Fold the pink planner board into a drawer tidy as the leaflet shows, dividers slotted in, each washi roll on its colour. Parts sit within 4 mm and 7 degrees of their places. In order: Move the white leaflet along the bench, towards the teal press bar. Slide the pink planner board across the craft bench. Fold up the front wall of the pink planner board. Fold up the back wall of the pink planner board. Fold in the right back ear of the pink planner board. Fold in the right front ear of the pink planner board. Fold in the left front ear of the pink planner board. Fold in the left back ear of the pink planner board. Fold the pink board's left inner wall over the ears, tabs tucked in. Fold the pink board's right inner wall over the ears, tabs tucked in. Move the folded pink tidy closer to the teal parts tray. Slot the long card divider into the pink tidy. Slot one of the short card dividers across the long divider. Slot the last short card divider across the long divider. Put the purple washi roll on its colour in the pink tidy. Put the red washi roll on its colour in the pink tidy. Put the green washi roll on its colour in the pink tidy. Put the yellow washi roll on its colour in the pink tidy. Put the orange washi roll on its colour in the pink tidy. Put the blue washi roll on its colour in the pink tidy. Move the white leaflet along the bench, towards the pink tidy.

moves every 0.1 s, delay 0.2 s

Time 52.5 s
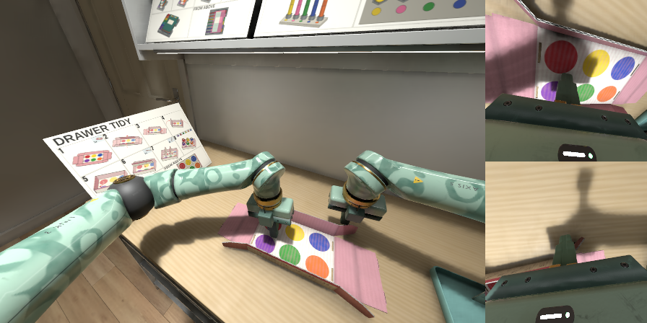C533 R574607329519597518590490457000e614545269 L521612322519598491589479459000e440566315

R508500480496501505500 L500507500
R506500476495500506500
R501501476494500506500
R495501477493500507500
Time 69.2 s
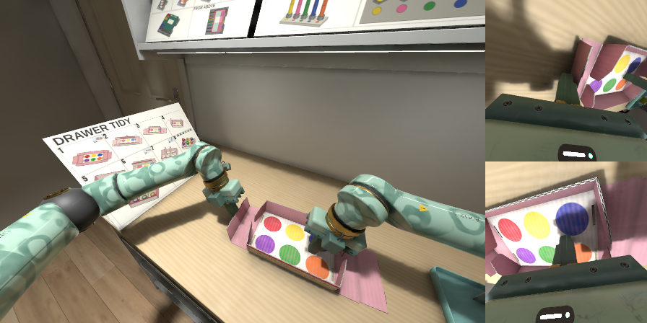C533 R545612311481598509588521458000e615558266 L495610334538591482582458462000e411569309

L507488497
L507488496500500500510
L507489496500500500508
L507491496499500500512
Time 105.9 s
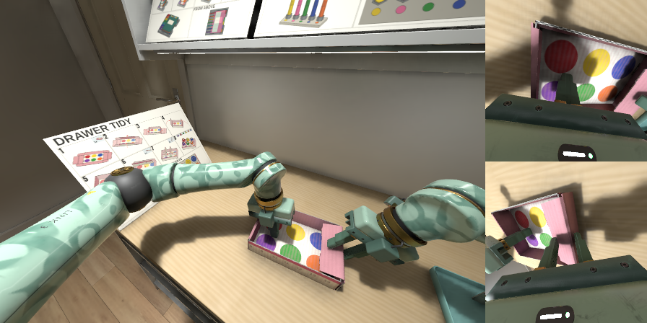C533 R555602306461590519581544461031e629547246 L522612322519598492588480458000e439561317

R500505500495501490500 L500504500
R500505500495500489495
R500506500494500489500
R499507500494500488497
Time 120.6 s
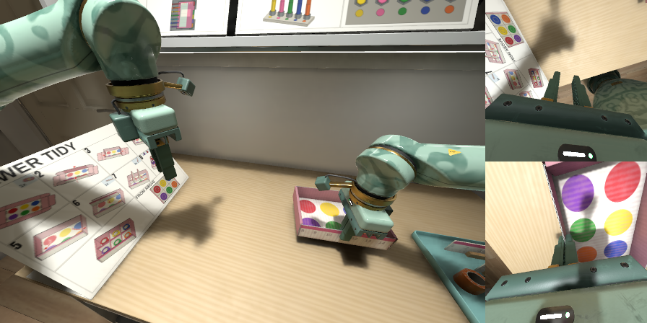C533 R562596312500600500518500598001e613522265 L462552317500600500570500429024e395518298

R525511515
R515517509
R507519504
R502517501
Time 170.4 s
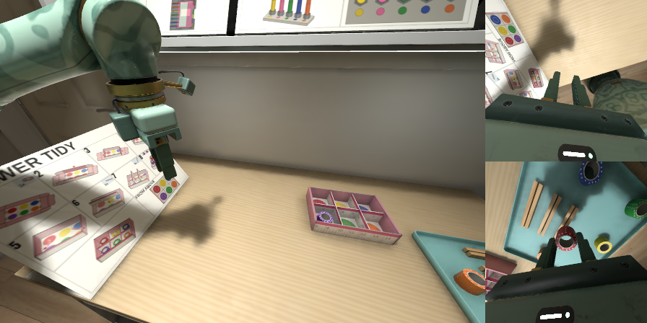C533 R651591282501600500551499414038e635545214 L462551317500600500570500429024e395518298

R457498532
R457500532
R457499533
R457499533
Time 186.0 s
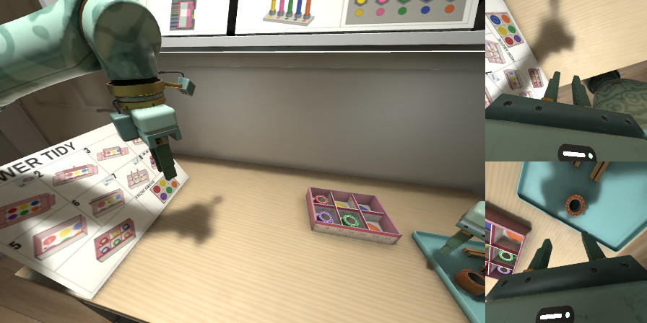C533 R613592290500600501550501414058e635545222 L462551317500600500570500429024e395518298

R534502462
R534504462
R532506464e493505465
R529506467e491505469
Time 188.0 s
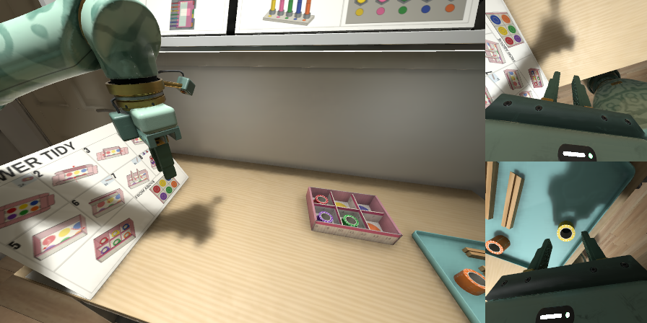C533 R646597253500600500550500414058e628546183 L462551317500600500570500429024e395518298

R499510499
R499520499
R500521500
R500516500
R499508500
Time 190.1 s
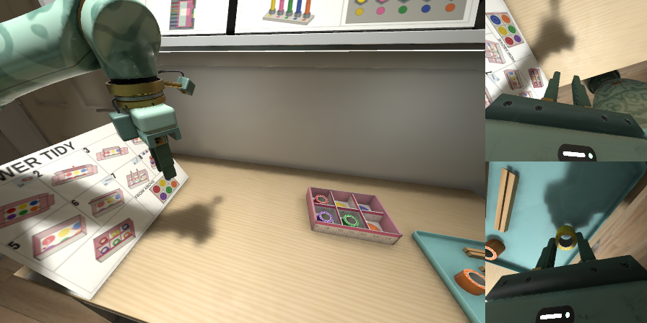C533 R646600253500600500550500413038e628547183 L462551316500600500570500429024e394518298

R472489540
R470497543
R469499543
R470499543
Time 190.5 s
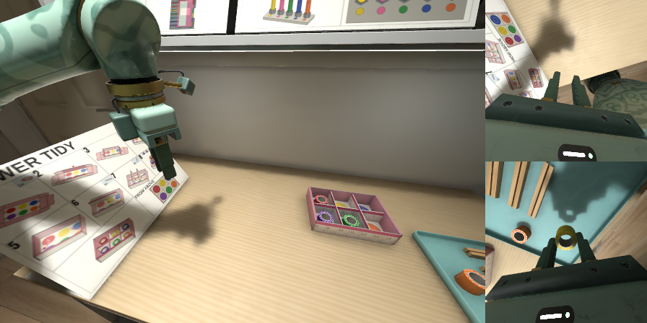C533 R638591264501600500550499413038e632545193 L462551316500600500570500429024e395518298

R470500543
R469500543
R469499544e498497547
R469499544
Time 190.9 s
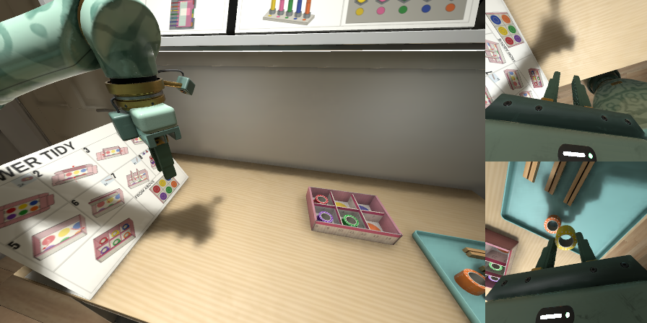C533 R623591285501600499550499413038e635545213 L462551316500600500570500429024e395518298

R470499543
R470500543
R470499543
R469499543
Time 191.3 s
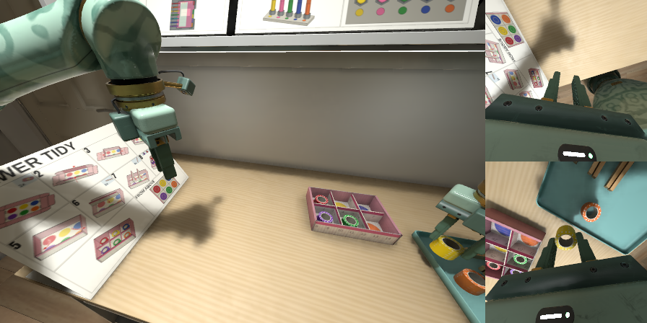C533 R610591305501600499550499413038e633544235 L462551317500600500570500429024e395518298

R470500542
R471501542
R472501540
R474501538
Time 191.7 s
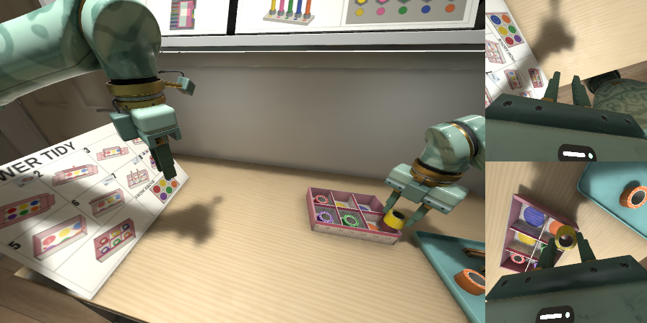C533 R597592323501600499550499413038e624544255 L462551317500600500570500429024e395518298

R477501533
R480501529
R484501524
R488501518
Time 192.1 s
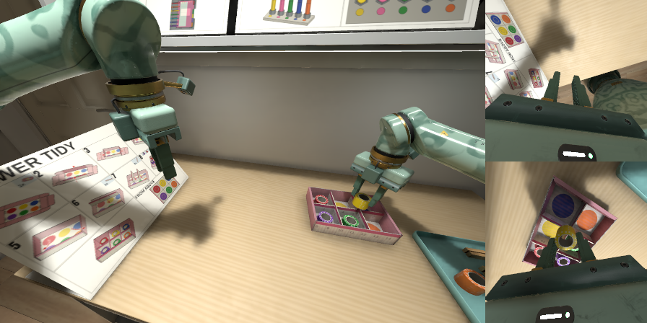C533 R587592338501600499550499413038e612544271 L462551317500600500570500429024e395518298

R494500510500499500500
hold
hold
hold
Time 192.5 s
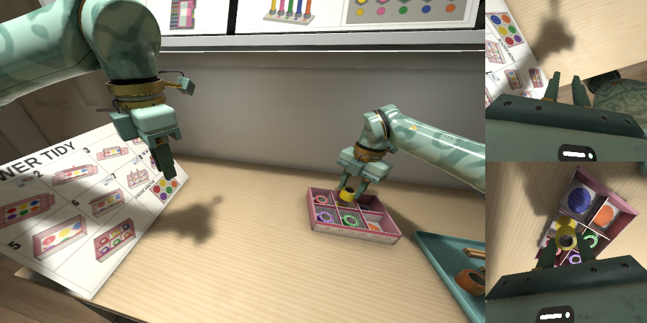C533 R581593346501600499551499414038e603544278 L462551317500600500570500429024e395518298

hold
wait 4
R500498500
hold
R500499499
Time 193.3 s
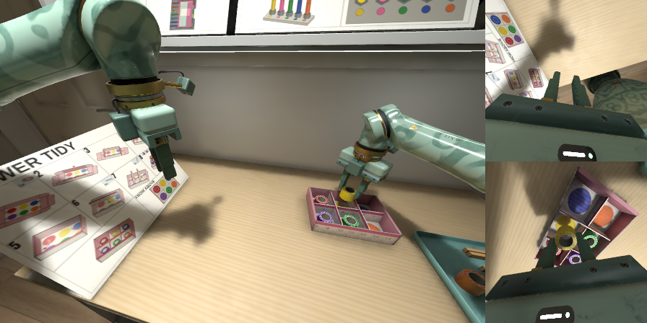C533 R581593346501600499551499414038e603544278 L462551317500600500570500429024e395518298

hold
R500502499
R499512500
R499523500501501501500
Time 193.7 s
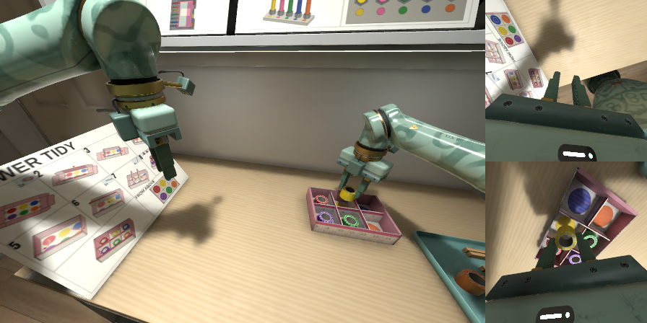C533 R581593346501600499551499414038e603544278 L462551317500600500570500429024e395518298

R499526500
R500523499
R499517499
R499512499500500500510
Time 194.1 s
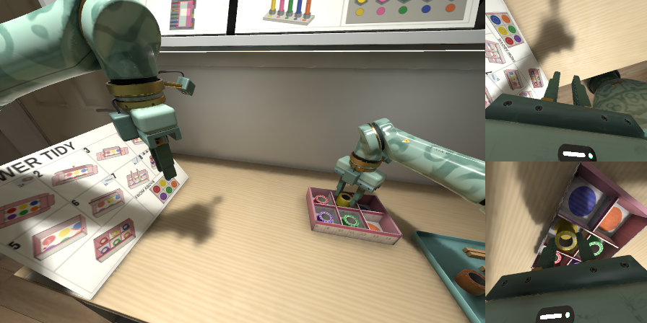C533 R581601346500600500550500413038e604549278 L462551317500600500570500429024e395518298

R500506500500500500506
R500502500
hold
hold
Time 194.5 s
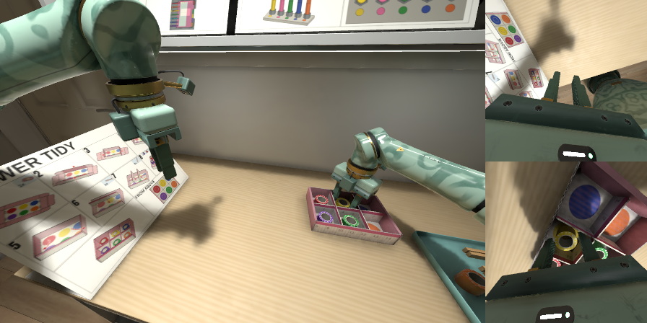C533 R581607346500600500550500413046e604552278 L462551317500600500570500429024e395518298

hold
R500487499
R501473498
R505464492
R511463484500500500504
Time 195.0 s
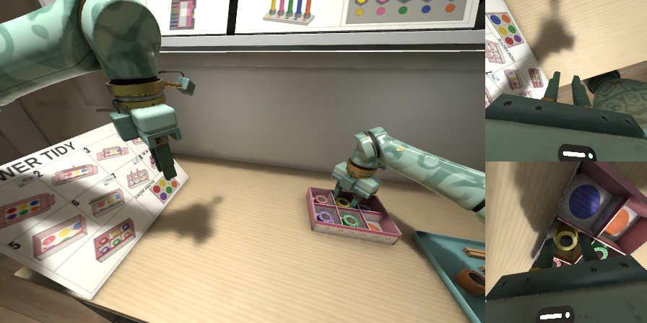C533 R581605346500600500550500413044e604551277 L462551317500600500570500429024e395518298

R522477473
R529493464500500500506
R532501461
R533502460499500500504
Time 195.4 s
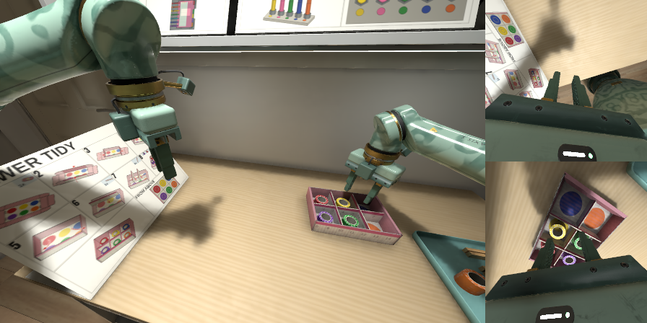C533 R584592341500600500550500413048e611544272 L462551317500600500570500429024e395518298

R532501459
R532500458
R532500459
R533502459
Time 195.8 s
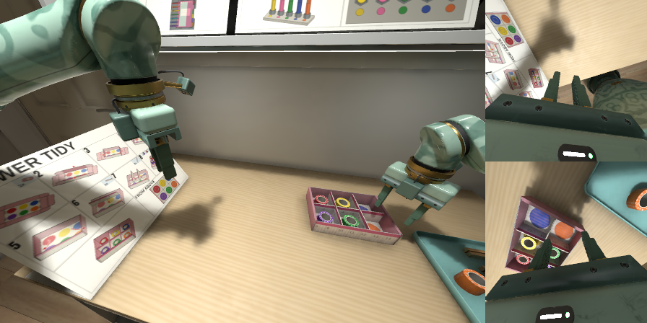C533 R600592322500600500550500413057e624544255 L462551317500600500570500429024e395518298

R531504462
R528506465
R524508470
R521508473
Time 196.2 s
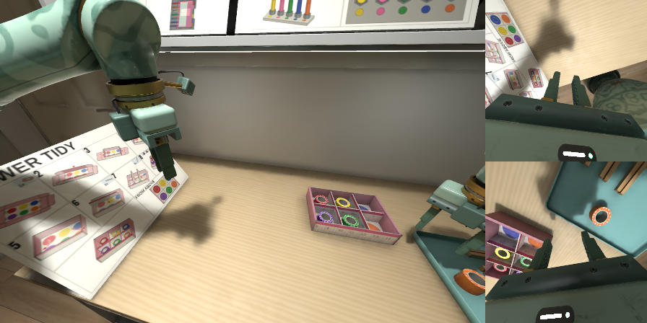C533 R613593306500600500550500413057e632545236 L462551317500600500570500429024e395518298

R517506478
R514505482
R508503490
hold
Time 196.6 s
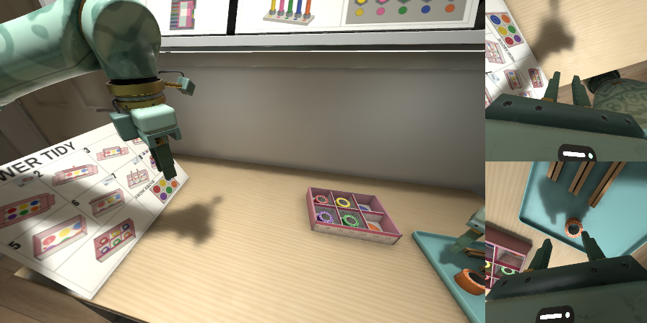C533 R623596294500600500550500413057e635546223 L462551317500600500570500429024e395518298

hold
hold
hold
R500510499
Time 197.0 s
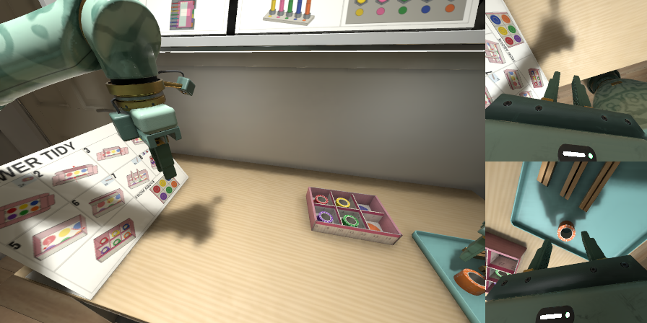C533 R625597292500600500550500413057e635546220 L462551317500600500570500429024e395518298

R500521499
R500521499
R500516499
R500509499
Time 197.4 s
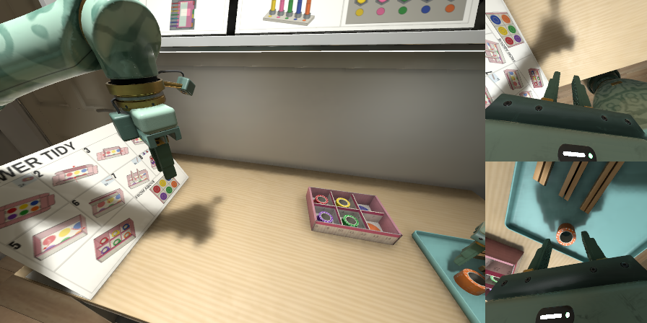C533 R625603291500600499550500413057e635547220 L462551317500600500570500429024e395518298

hold
hold
R499499500501500500460
R499499500501500500460
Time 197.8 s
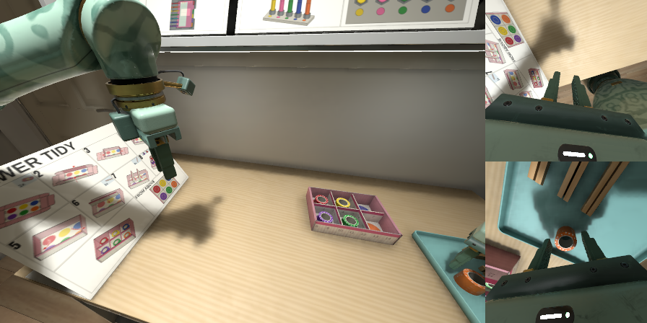C533 R625606291500600499550500413057e635548220 L462551317500600500570500429024e395518298

R500499499500500500460
hold
hold
hold
hold
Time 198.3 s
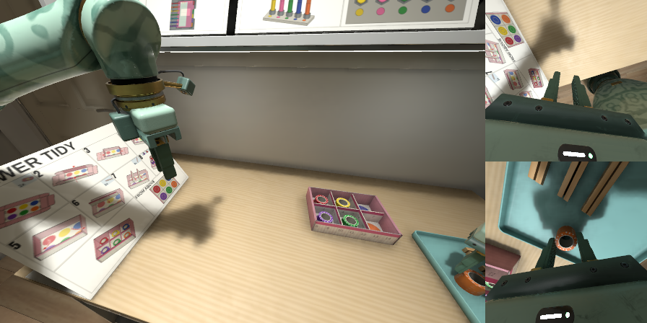C533 R625606291500600500550500413039e635548220 L462551317500600500570500429024e395518298

hold
R499500500
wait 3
R499477500
R496457504
R484461516
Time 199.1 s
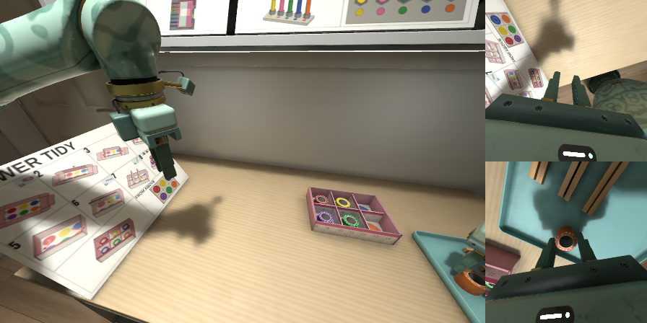C533 R624606291500600500550500413039e635548220 L462551317500600500570500429024e395518298

R473478528
R466491537
R464498539
R465500537
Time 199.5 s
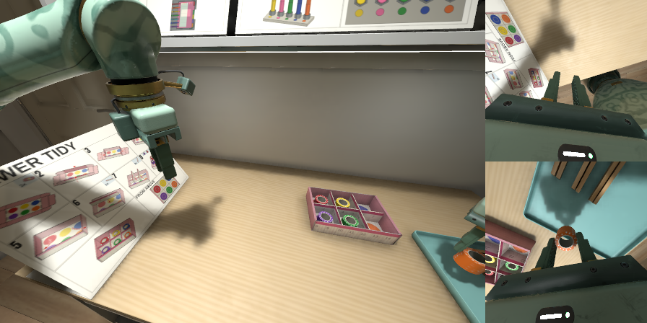C533 R618592298500600500550500413039e634545228 L462551317500600500570500429024e395518298

R468501535e484497541
R472501531
R475500526
R479501522
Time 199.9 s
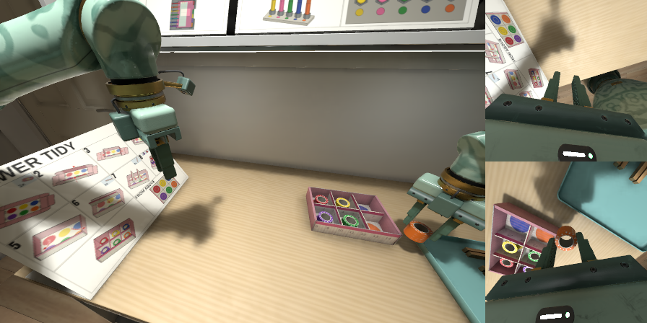C533 R605592313500600499550499413039e628545248 L462551317500600500570500429024e395518298

R484501517
R490500509500500500500
hold
R500499500
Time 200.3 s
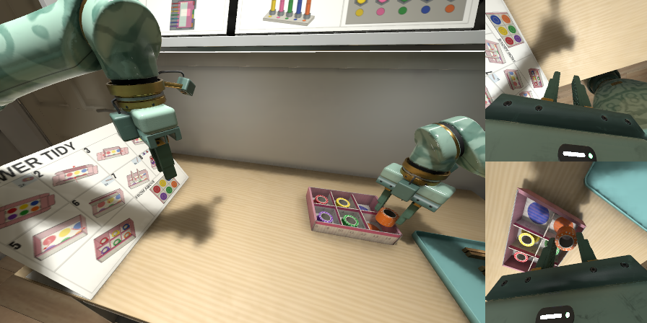C533 R595593324500600500550500413039e622545258 L462551317500600500570500429024e395518298

hold
hold
hold
R501512499
R502524500500499500500
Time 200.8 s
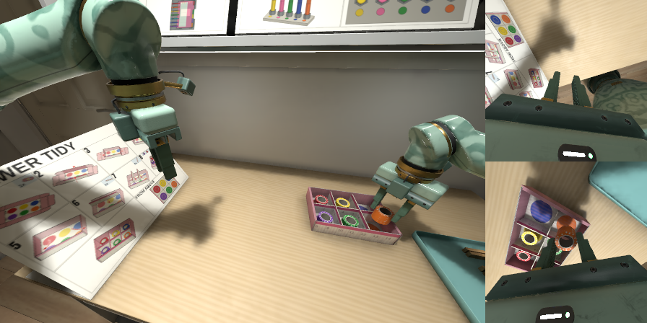C533 R594593325500600500550500413039e621545259 L462551317500600500570500429024e395518298

R502527500
R501523500
R500518499
R500513499500500500510
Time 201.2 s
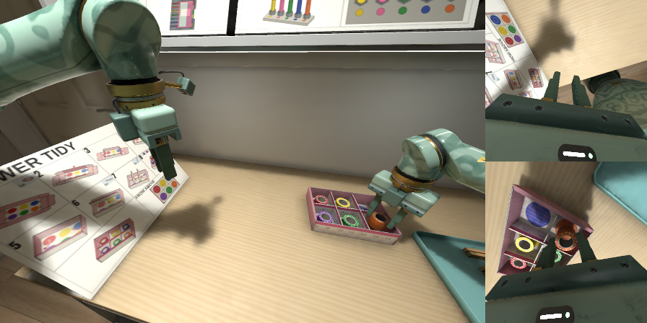C533 R594600325500600499551499414039e621549259 L462551317500600500570500429024e395518298

R500506500500500500505
hold
hold
hold
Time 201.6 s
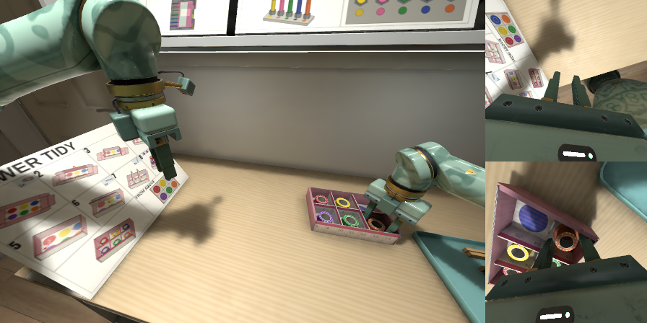C533 R594607325500600499551499414044e621552259 L462551317500600500570500429024e395518298

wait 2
R500487499
R501474498
R508464495
R518463490500500500503
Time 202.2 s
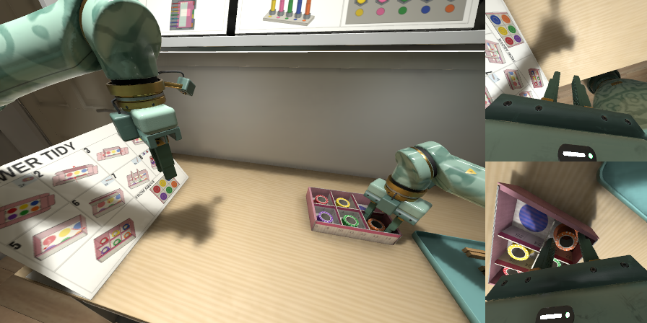C533 R594605325500600499551499414044e621551259 L462551317500600500570500429024e395518298

R532476483
R542493477500500500506
R547501475
R548502474500500500503
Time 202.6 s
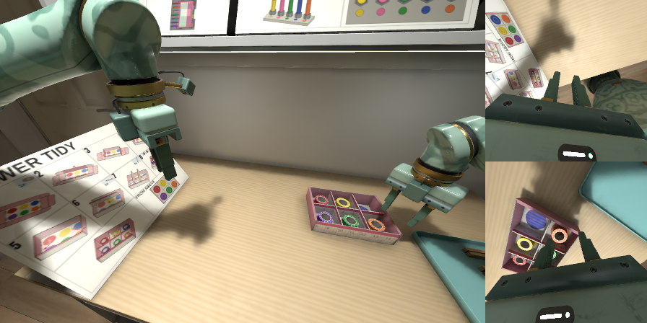C533 R602592321500600500551500414047e625544254 L462551317500600500570500429024e395518298

R548501474
R547500475500500499504
R548500475
R548500474
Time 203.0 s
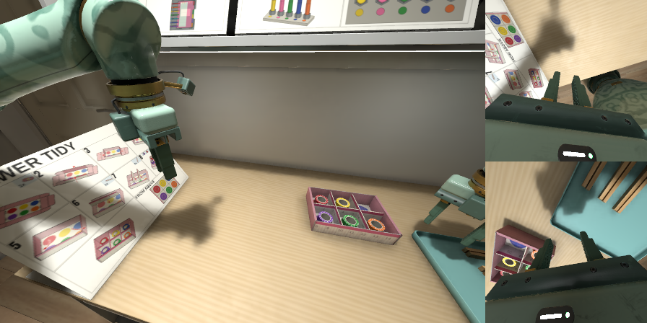C533 R623592310499600500551500414053e631544239 L462551317500600500570500429024e395518298

R548499474
R547499475
R547501475
R546503475
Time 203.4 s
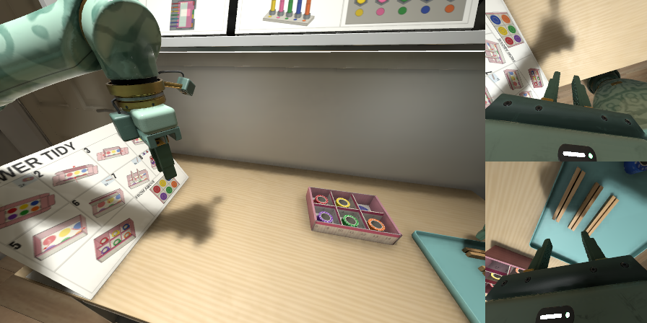C533 R641592301500600500551500414057e634544229 L462551317500600500570500429024e395518298

R544505476
R542506478
R536506481
R531506483
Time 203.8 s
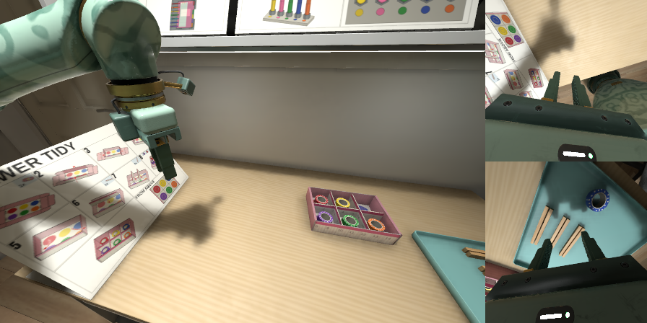C533 R664594289500600500551500414057e635544223 L462551317500600500570500429024e395518298

R525505486
R520504489
R511502494
hold
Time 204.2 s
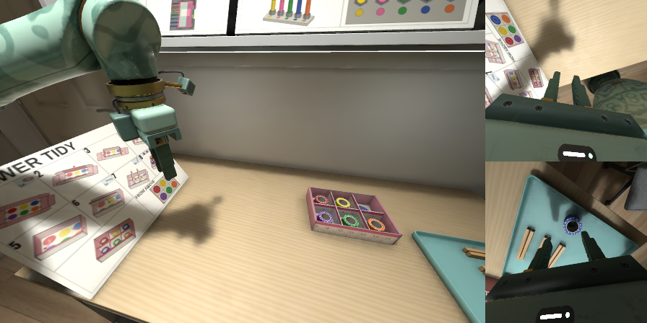C533 R677596282500600500551500414057e635545224 L462551317500600500570500429024e395518298

R500499500
hold
hold
R500511500
R501521499
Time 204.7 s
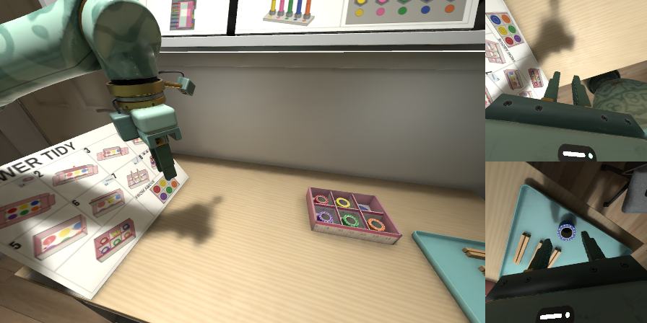C533 R681597280500600500551500414057e635545225 L462551317500600500570500429024e395518298

R501521499
R500515499
R500508499
hold
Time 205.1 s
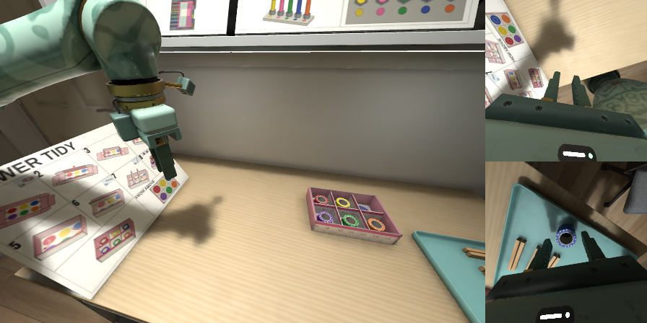C533 R681603280500600499551499414057e634547225 L462551317500600500570500429024e395518298

hold
R499499500500500500460
R499499499500500500460
R500500499500500500460
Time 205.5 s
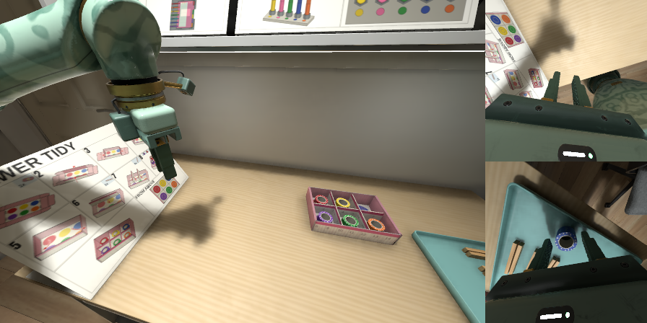C533 R681606280500600500551500414057e634548225 L462551317500600500570500429024e395518298

hold
hold
hold
R498477501
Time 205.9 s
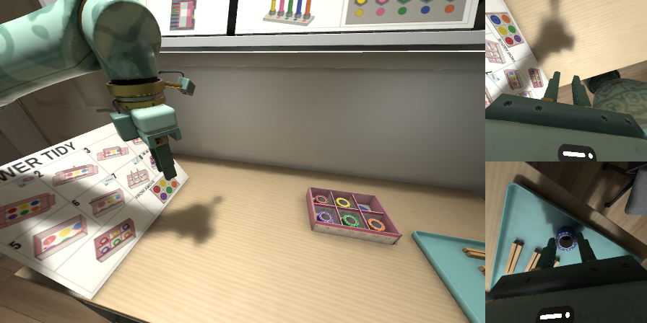C533 R681606280500600500551500414039e635548225 L462551317500600500570500429024e395518298

R495457503
R482460512
R468476523
R460489531
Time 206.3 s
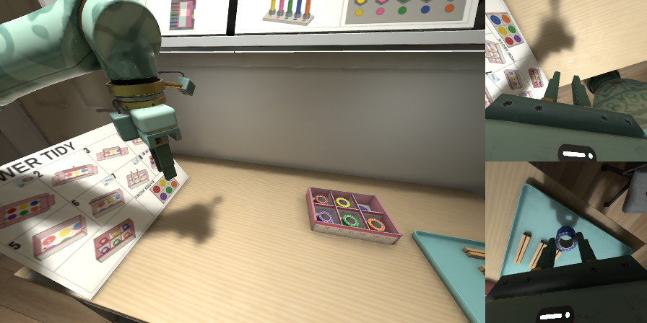C533 R679595281500600500551500414039e635545224 L462551317500600500570500429024e395518298

R457496532
R456499532
R456499533e497497519
R456500533
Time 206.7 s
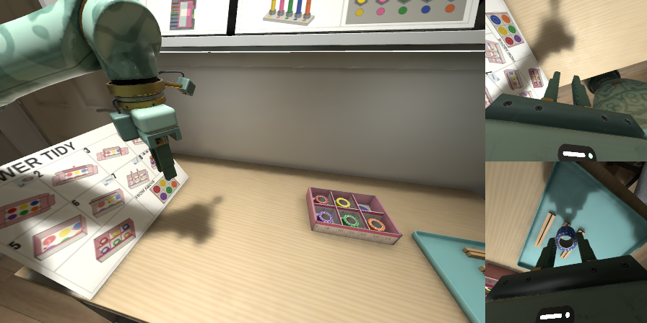C533 R662591294501600499551499414039e634544227 L462551317500600500570500429024e395518298

R457499532
R457499531500500501500
R457499531
R457500532
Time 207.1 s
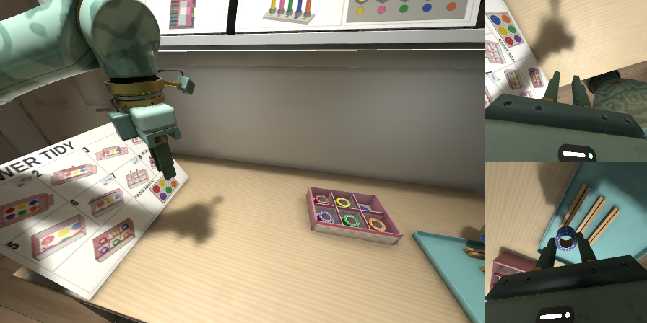C533 R643591308501600499551499414039e632543236 L462551316500600500570500429024e395518298

R457500532
R456500532
R457500532
R459501530
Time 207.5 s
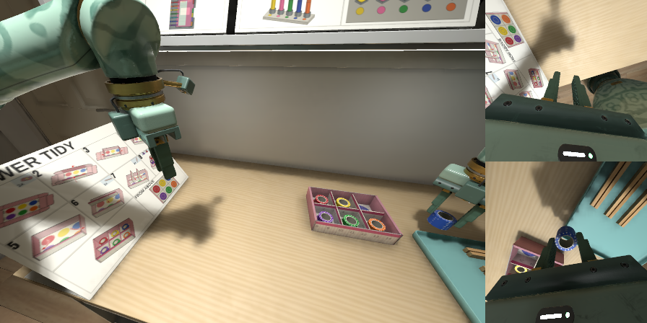C533 R624591322500600499551499414039e627543249 L462551316500600500570500429024e395518298

R462502528
R466502525
R471501521
R476501517
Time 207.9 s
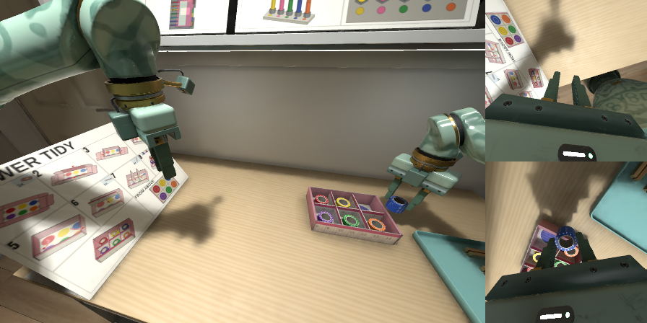C533 R609592334500600499551499414039e619543263 L462551316500600500570500429024e395518298

R481500513
R489500507
R497499502
hold
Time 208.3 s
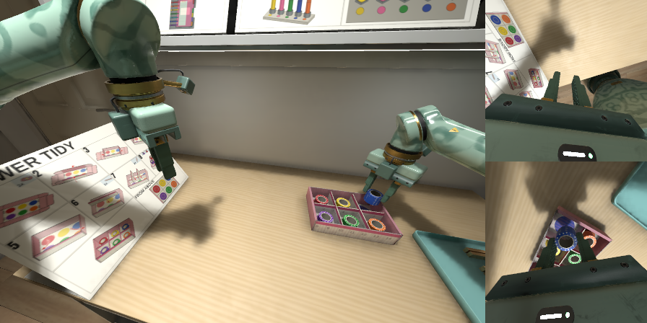C533 R598592342500600499551499414039e611544271 L462551316500600500570500429024e395518298

hold
hold
R500512500
R500524500
R500528500
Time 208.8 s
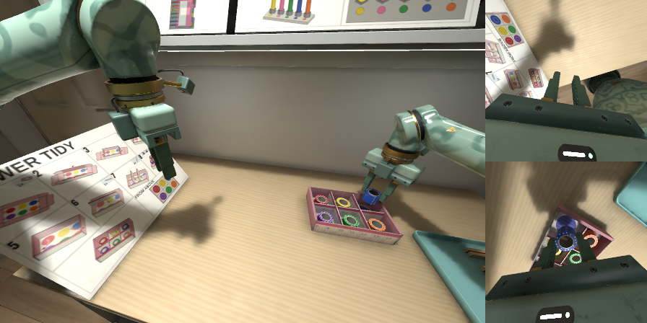C533 R597592342500600499551499414039e610544272 L462551316500600500570500429024e395518298

R500523500
R500518499
R500513499500501500510
R500507500500501500505
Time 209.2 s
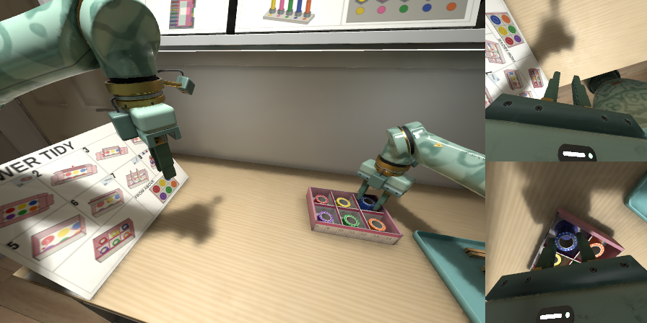C533 R597603343500600499551499414039e610549272 L461551316500600500570500429024e395518298

hold
R500499499
hold
hold
